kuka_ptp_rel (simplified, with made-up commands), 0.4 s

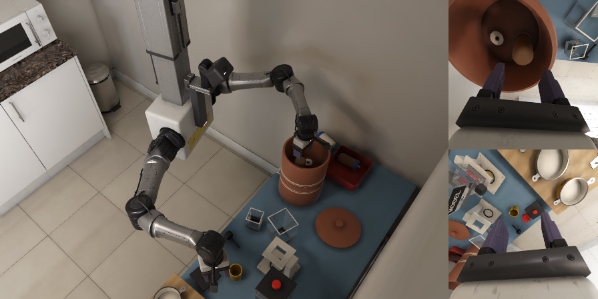R joints 130 66 -117 67 -86 100 -133, 511 -625 1119, 9 -11 -99, -77 -64 0, 58. L joints 108 15 -95 73 -73 95 -141, 592 43 1074, 0 0 -100, -31 -95 0, 62. Torso joints 241. Base. Camera 816 -1030 2432, -31 54 -78, 89 45 -5

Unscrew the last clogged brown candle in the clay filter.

L: PTP_REL {A1 -4.67, A2 1.07, A3 -1.79, A4 3.36, A5 -3.59, A6 -4.71, A7 1.65}
